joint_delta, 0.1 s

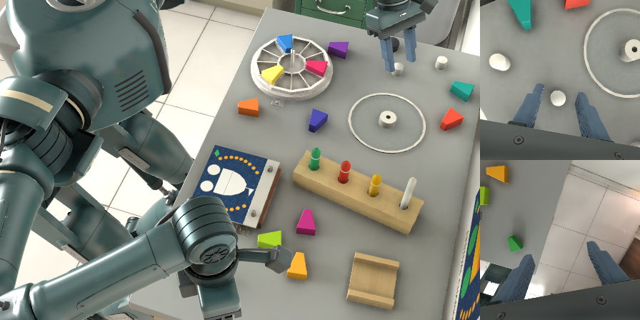R joints 114 74 -92 113 -76 104 9, 382 -344 962, 4 2 -100, 53 -85 1, 72. L joints 88 69 -94 96 95 -60 -15, 525 335 818, 33 -28 -90, -65 -76 0, 44. Torso joints 266. Base. Camera 537 -687 1830, -19 55 -82, 94 33 -1

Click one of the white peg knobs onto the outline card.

L480498495496493523495500
